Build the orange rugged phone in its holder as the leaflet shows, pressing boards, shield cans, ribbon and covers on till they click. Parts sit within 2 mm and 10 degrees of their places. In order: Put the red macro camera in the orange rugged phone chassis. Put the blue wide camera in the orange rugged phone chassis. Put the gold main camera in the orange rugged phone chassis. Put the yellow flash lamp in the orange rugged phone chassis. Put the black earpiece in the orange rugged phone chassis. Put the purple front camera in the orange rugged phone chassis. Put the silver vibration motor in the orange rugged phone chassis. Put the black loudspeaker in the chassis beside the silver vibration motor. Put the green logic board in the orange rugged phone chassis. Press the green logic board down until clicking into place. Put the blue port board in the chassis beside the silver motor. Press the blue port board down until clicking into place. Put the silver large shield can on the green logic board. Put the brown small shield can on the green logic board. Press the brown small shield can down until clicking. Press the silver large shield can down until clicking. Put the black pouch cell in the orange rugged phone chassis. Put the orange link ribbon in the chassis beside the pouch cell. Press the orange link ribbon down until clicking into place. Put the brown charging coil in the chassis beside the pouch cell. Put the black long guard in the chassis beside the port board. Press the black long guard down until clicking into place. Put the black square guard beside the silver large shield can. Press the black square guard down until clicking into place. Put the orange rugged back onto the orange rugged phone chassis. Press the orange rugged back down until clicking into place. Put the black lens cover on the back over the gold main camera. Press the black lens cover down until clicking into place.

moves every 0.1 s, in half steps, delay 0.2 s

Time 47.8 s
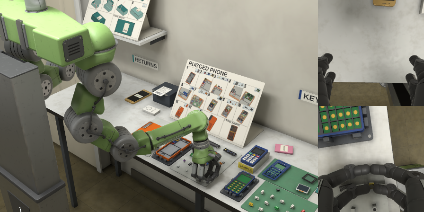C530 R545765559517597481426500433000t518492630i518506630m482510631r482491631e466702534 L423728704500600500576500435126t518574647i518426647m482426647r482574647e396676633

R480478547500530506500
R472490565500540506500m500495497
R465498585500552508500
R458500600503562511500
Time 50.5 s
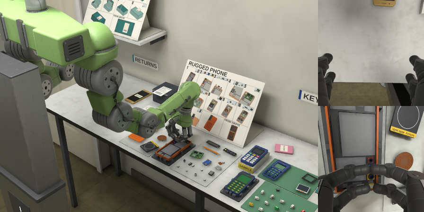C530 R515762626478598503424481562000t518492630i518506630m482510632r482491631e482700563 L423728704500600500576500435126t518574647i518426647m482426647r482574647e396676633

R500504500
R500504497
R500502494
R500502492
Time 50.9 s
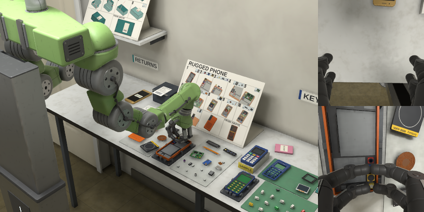C530 R515764627478597503424481562000t518492630i518506630m482510632r482491631e482700564 L423728704500600500576500435126t518574647i518426647m482426647r482574647e396676633

R500500494t500499500i500500499m500496498r500503498
Rt500498501i500503501m500499499r500500499
Rt500496501i500506501m500501499r500498499
Rr500497500
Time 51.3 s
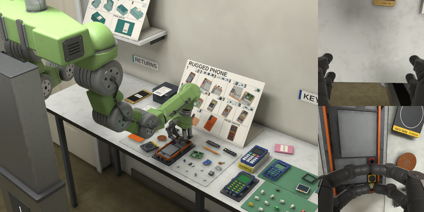C530 R515764626478598503424481562000t518492630i518506630m482511631r482491631e482700563 L423728704500600500576500435126t518574647i518426647m482426647r482574647e396676633

Rr500498500
hold
R500492497
R500486497
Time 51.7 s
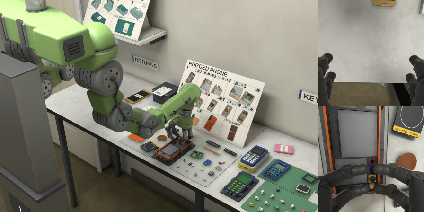C530 R515764626478598503424481562007t518488631i518511631m482511630r482489631e482700563 L423728704500600500576500435126t518574647i518426647m482426647r482574647e396676633

R499480499
R499476499
R499474499
R500476497
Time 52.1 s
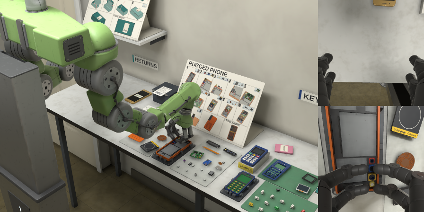C530 R515762626478598503424481562008t518488631i518512631m482511630r482489631e482700563 L423728704500600500576500435126t518574647i518426647m482426647r482574647e396676633

R500486497
R500494497
hold
hold
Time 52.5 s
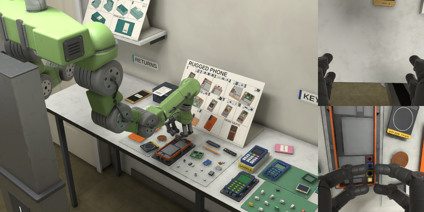C530 R515758626478598503424481562008t518488631i518512631m482511630r482489631e482699563 L423728704500600500576500435126t518574647i518426647m482426647r482574647e396676633

hold
R502498489499490499500t500495500i500505500m500505500r500495500
R509498476497476497500i500506500m500506500r500494500
R514500458494458495500t500496500
R521500446493444490500i500502500
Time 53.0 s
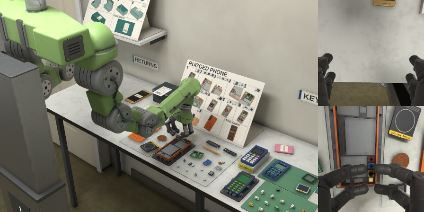C530 R516758625478598501421482559012t518486631i518514631m482514630r482486631e482699563 L423728704500600500576500435126t518574647i518426647m482426647r482574647e396676633

R525498435492432488500
R524498430494426486500
R524498427495424485500
R524500427497424483500
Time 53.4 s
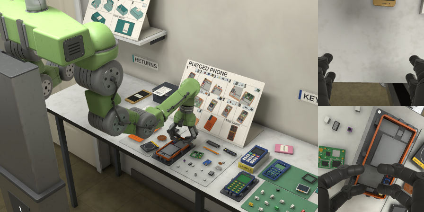C530 R521758613487599490403490522018t518483631i518517631m482517630r482483631e480698560 L423728704500600500576500435126t518574647i518426647m482426647r482574647e396676633

R526500428497424483500
R526504428499424483500
R524514430502428486500
R522524436504434487500
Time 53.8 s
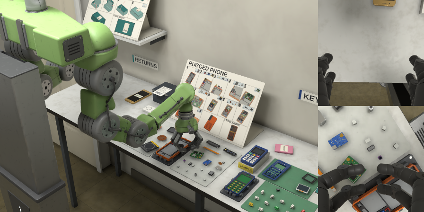C530 R527758599506599486405501468018t518483631i518517631m482517630r482483631e474700550 L423728704500600500576500435126t518574647i518426647m482426647r482574647e396676633

R517524450504450490500
R512520464503466491500
R506510481501482496500
hold
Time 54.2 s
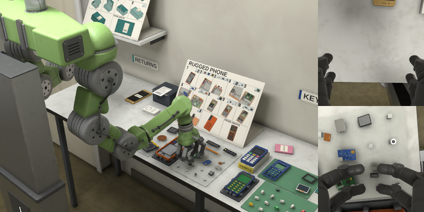C530 R531762587518598494427510433018t518483631i518517631m482517630r482483631e465704538 L423728704500600500576500435126t518574647i518426647m482426647r482574647e396676633

hold
hold
R499500499
hold
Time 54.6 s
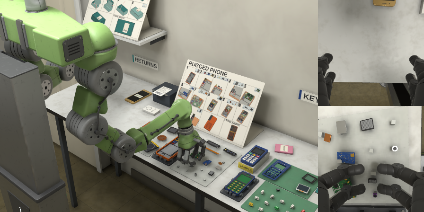C530 R532763586520598495431511429018t518483631i518517631m482517630r482483631e463705536 L423728704500600500576500435126t518574647i518426647m482426647r482574647e396676633

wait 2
R499508499
R499516499
R499520499
R500520497
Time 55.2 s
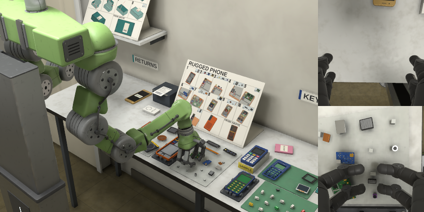C530 R532764586519598495430510429018t518483631i518517631m482517630r482483631e463705536 L423728704500600500576500435126t518574647i518426647m482426647r482574647e396676633

R499516499
R499510499t500504500i500497500m500497500r500503500
R499504499t500506500i500495500m500495500r500505500
Ri500495500r500505500
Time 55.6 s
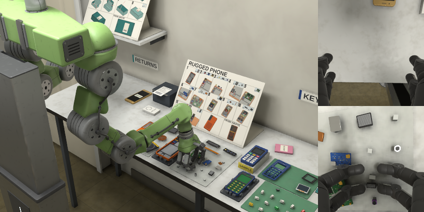C530 R532768586520598495430511429018t518483631i518517631m482517630r482483631e463706536 L423728704500600500576500435126t518574647i518426647m482426647r482574647e396676633

Rt500504500i500495500m500495500r500505500
Rt500503500i500495500m500501500r500500499
Rt500503500i500495500m500500499r500500499
Rt500504500i500495500
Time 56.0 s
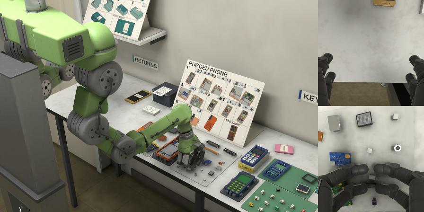C530 R532768586520598496431511429006t518490631i518511631m482514631r482486632e463706536 L423728704500600500576500435126t518574647i518426647m482426647r482574647e396676633

Rt500504500i500495500
Rt500504500
Rt500500498i500497497m500497499r500504498
Ri500497497
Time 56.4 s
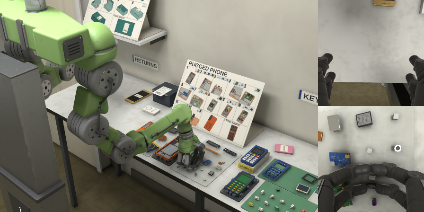C530 R532768586520598495430511429000t518493631i518507632m482514630r482486631e463706536 L423728704500600500576500435126t518574647i518426647m482426647r482574647e396676633

Rt500501498i500496497m500496499r500505498
hold
hold
R500490497r500505498
R500482500500502500500
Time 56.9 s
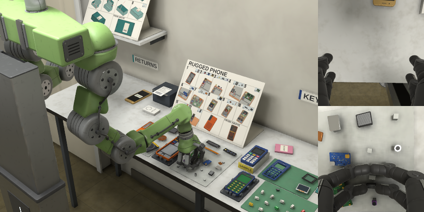C530 R532768586520598495430511429000t518493630i518505630m482514630r482486631e463706536 L423728704500600500576500435126t518574647i518426647m482426647r482574647e396676633

R497472509499512501500
R492466520500524503500
R488468536502542507500m500495498
R486478547505558510500
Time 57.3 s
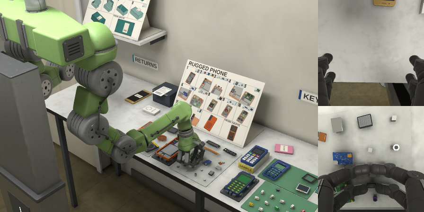C530 R532765586519598494428510431000t518493630i518506630m482514631r482487631e464705537 L423728704500600500576500435126t518574647i518426647m482426647r482574647e396676633

R485488560506568511500
R482496563508574512500
R481498564509576511500
R481498562510576510500
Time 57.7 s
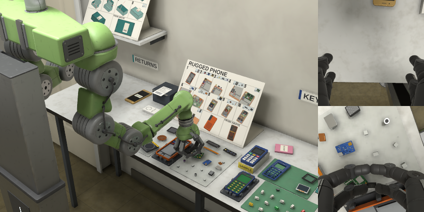C530 R529761596511599491407507463000t518493630i518506630m482514631r482487631e470703545 L423728704500600500576500435126t518574647i518426647m482426647r482574647e396676633

R479498560512576508500
R479498560513576507500
R481500559513572504500
R483504553513566501500
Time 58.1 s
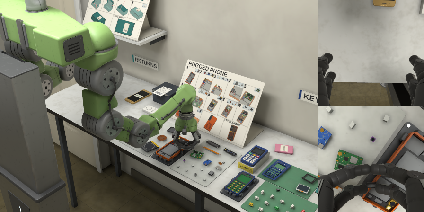C530 R525761610500600495401501517000t518493630i518506630m482514631r482487631e475702553 L423728704500600500576500435126t518574647i518426647m482426647r482574647e396676633

R486510539510550501500t500501499
R490512526507534501500i500498499
R495508512506518500500
hold
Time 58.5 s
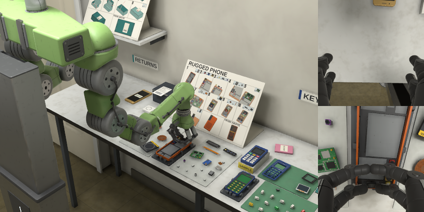C530 R521762621498600503419496559000t518493630i518506630m482514631r482487631e476703557 L423728704500600500576500435126t518574647i518426647m482426647r482574647e396676633

hold
R500498497500500500500
hold
hold
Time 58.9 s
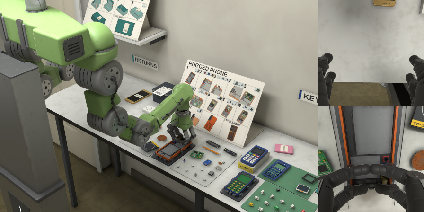C530 R520763623498600506424495565000t518493630i518506630m482514631r482487631e476704557 L423728704500600500576500435126t518574647i518426647m482426647r482574647e396676633

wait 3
R501502499503500503500
R501506499504500504500
R500506500
R500506500
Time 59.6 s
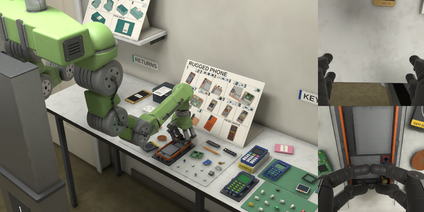C530 R520763623497600506424494565000t518493630i518506630m482514631r482487631e476704557 L423728704500600500576500435126t518574647i518426647m482426647r482574647e396676633

R499504501
R499504499
R498502496
R500502492
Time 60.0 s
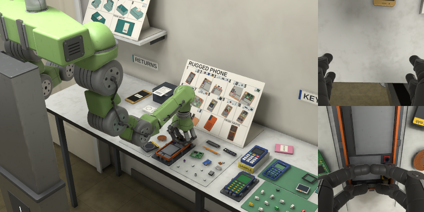C530 R521765623496600507424492565000t518493630i518506630m482514631r482487631e476704557 L423728704500600500576500435126t518574647i518426647m482426647r482574647e396676633

Rt500499500i500501500m500497499r500503499
Rt500494500i500507500m500500499r500500499
Rt500492500i500510500m500501499r500497499
Rt500492501r500497500
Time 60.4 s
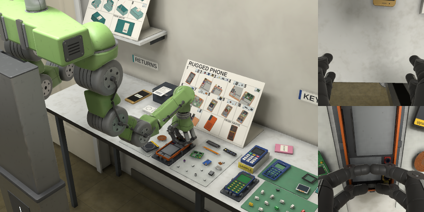C530 R521765623496600507424493565000t518492630i518506630m482514631r482487631e476704557 L423728704500600500576500435126t518574647i518426647m482426647r482574647e396676633

Rt500494502
Rt500496501m500501500
Rt500497501
R500500497
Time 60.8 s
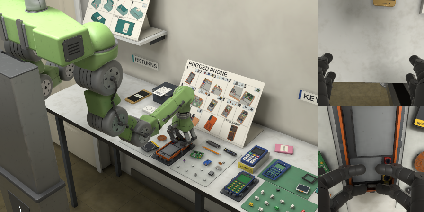C530 R521765623496600507424493565014t518485630i518515630m482515630r482485630e476704557 L423728704500600500576500435126t518574647i518426647m482426647r482574647e396676633

R500494497
R500488497t500498502
R501482499t500500501
R500476497t500502500
R499474499
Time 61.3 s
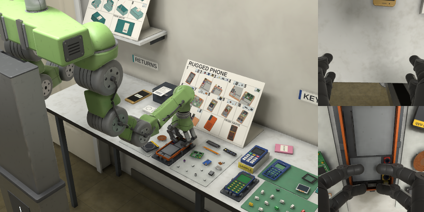C530 R520764623496600507424493565018t518482631i518516630m482516631r482484631e476704556 L423728704500600500576500435126t518574647i518426647m482426647r482574647e396676633

R499476499
R499484499
hold
hold
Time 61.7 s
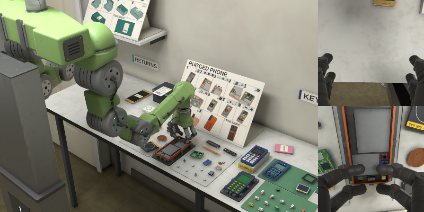C530 R520759623496600507424492565016t518484631i518516630m482516631r482484631e476703557 L423728704500600500576500435126t518574647i518426647m482426647r482574647e396676633

hold
hold
R501498490499488501500t500501499i500499500m500499500r500501500
R504498479496474502500t500503498i500496498m500496498r500504498
R506500467492456503500t500502500i500498500m500498500r500502500
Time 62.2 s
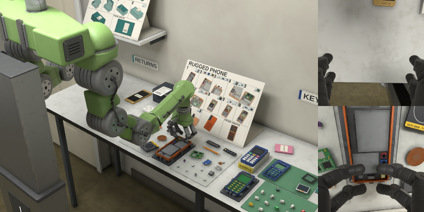C530 R520759623496600507424492565016t518484631i518516630m482516631r482484631e476703557 L423728704500600500576500435126t518574647i518426647m482426647r482574647e396676633

R507500457489442503500t500501500i500499500m500498500r500502500
R508500447486430500500t500502499i500496499m500496499r500504499
R507498443484424499500t500500499i500499500m500499500r500501500
R507498443483420498500t500502499i500497499m500497499r500503499
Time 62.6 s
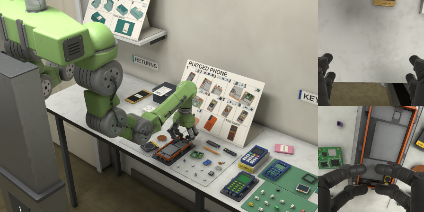C530 R522759617493600501409494541012t518486630i518514630m482513630r482487630e477702556 L423728704500600500576500435126t518574647i518426647m482426647r482574647e396676633

R507498443484418496500t500500501i500501501m500501501r500498501
R507500443484418493500
R507500443487420491500m500502501r500498501
R505508445488424489500
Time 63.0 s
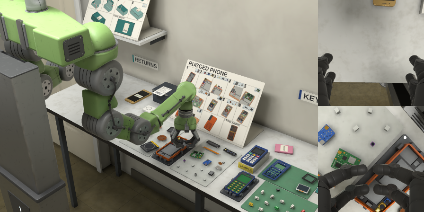C530 R523759605498599487401497487008t518488629i518511629m482511630r482489630e475700553 L423728704500600500576500435126t518574647i518426647m482426647r482574647e396676633

R504514449490432490500
R503518459493446493500
R502516472496464493500
R502510486498482496500
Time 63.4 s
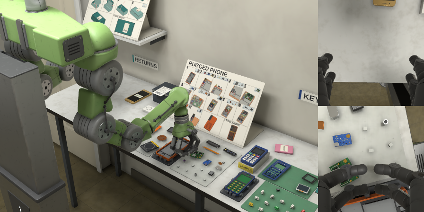C530 R525760594514597482422500438009t518487630i518512630m482513630r482487630e468702545 L423728704500600500576500435126t518574647i518426647m482426647r482574647e396676633

R500504494499494499500
hold
hold
hold
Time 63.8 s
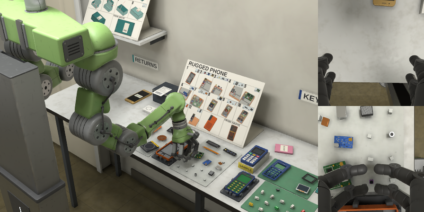C530 R526762590519597483434500425009t518487630i518512630m482513630r482487630e465703541 L423728704500600500576500435126t518574647i518426647m482426647r482574647e396676633

R499510499
R500520497
R501520499
R500510500t500503500i500498500m500497500r500503500
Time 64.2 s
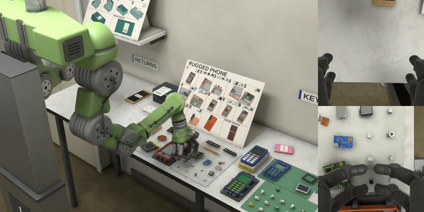C530 R526763590519597483434500425009t518487630i518512630m482513630r482487630e465703541 L423728704500600500576500435126t518574647i518426647m482426647r482574647e396676633

R499504499t500505500i500496500m500495500r500505500
Ri500496500
Rt500504500i500496500m500495500r500505500
Rt500503501i500496501m500500499r500500499
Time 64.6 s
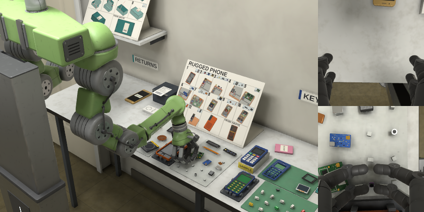C530 R526766590519597482434500425005t518490630i518511630m482511631r482490630e465704541 L423728704500600500576500435126t518574647i518426647m482426647r482574647e396676633

Rt500503500i500496500m500500499r500500499
Rt500500499i500498499m500496498r500504498
Ri500498497m500495498
hold
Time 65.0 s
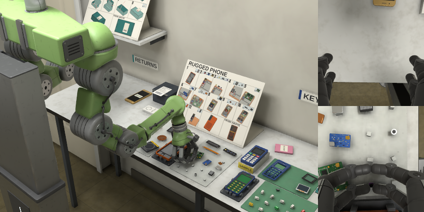C530 R526766590519597483434500425000t518494631i518507631m482510631r482490631e465704541 L423728704500600500576500435126t518574647i518426647m482426647r482574647e396676633

Ri500499499
hold
hold
Rt500501499i500498499m500495497r500506497
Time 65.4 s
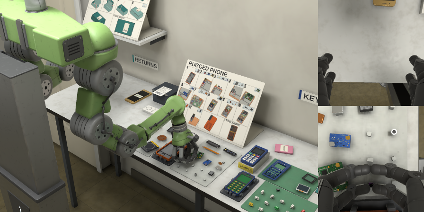C530 R526766590519597483434500425000t518493630i518507630m482509631r482490631e465704541 L423728704500600500576500435126t518574647i518426647m482426647r482574647e396676633

R500496497t500503498i500495497m500492496r500509495
R500488497t500504497i500494496m500490494r500510494
R500478503503500500500t500501500i500499500m500495498r500505498
R502468515506500500500t500500501m500496498
R505470530510500498500
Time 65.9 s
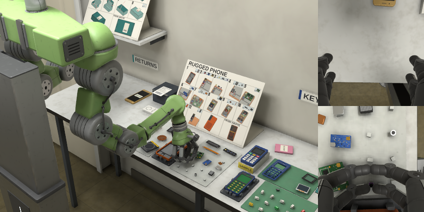C530 R526765590519597483434500425000t518494629i518506629m482509631r482491631e465704541 L423728704500600500576500435126t518574647i518426647m482426647r482574647e396676633

R509482546515498498500t500500499i500499499
R511494562520498499500
R514498579525498499500
R516500583530498498500t500501500i500498499m500495497r500505497
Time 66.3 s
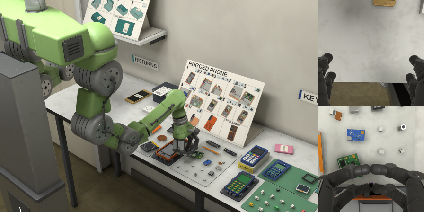C530 R527760598520598491434507425000t518492630i518506630m482509631r482491632e466703543 L423728704500600500576500435126t518574647i518426647m482426647r482574647e396676633

R512502575527500498500t500504498i500495497m500492495r500508494
R509504558523500499500i500494496m500490494r500510494
R506510541517500499500t500501500i500499499m500495497r500505497
R504512523510500498500r500504497
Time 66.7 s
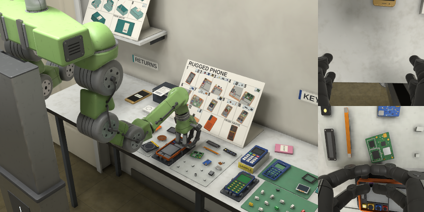C530 R530760615521597508435520427000t518493629i518506629m482509631r482491631e470704548 L423728704500600500576500435126t518574647i518426647m482426647r482574647e396676633

R500506508
Ri500499500m500496498
R500498500503500500500
hold
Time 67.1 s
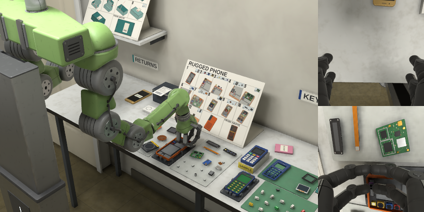C530 R531762620522597514435525428000t518493630i518506629m482509631r482490631e471704549 L423728704500600500576500435126t518574647i518426647m482426647r482574647e396676633

R500500497t500500499
hold
hold
Rt500502499i500496498m500493496r500507497
Rt500504498i500494496m500490494r500510495
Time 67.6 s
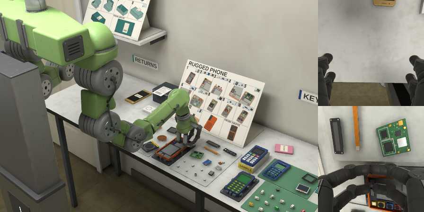C530 R531762620522597515435525429000t518492630i518506630m482509631r482491631e470705549 L423728704500600500576500435126t518574647i518426647m482426647r482574647e396676633

Rt500503499i500496498m500492496r500508496
Rt500501500i500500499m500496498r500504498
Ri500501500
Ri500499500
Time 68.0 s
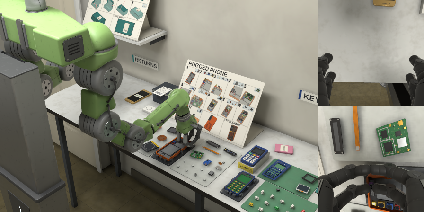C530 R531762620522597515435526429000t518493629i518505629m482509631r482491631e470705549 L423728704500600500576500435126t518574647i518426647m482426647r482574647e396676633

R499500499i500499500
R500504500
R499506501
R499506501
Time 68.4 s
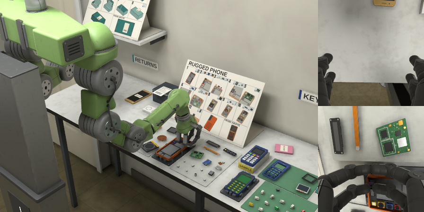C530 R531763620522597515435525429000t518493630i518507630m482509631r482491631e470705549 L423728704500600500576500435126t518574647i518426647m482426647r482574647e396676633

R499506501
R499506499
R498504496
R500502492
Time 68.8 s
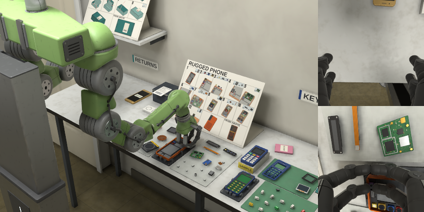C530 R531764620522596515435526429000t518493630i518507630m482509631r482491631e471705549 L423728704500600500576500435126t518574647i518426647m482426647r482574647e396676633

Rt500499500
Rt500498500i500502500m500499498r500501499
R500500497t500497501i500504501m500501499r500499500
Rt500497501i500504501m500502500r500498500
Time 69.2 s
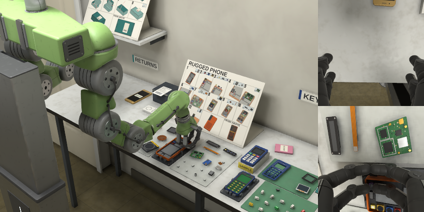C530 R531764620522596515435526429000t518492630i518507630m482509631r482491631e470705549 L423728704500600500576500435126t518574647i518426647m482426647r482574647e396676633

Rm500502500r500498500
Rr500498500
R500494497i500501500r500498500
R499488499r500499500
